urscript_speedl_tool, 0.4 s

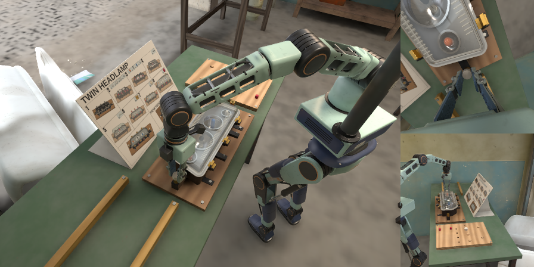R -32 689 447, 0 100 0, 78 0 -63, 25. Base. Camera 765, 5 74 67, 100 -6 0

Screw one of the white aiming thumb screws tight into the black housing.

speedl(in_tool([0.000, -0.002, 0.000, 0.02, 0.01, 0.03]), a=5)
rq_move(188)
set_base([0.000, 0.000, 0.000])
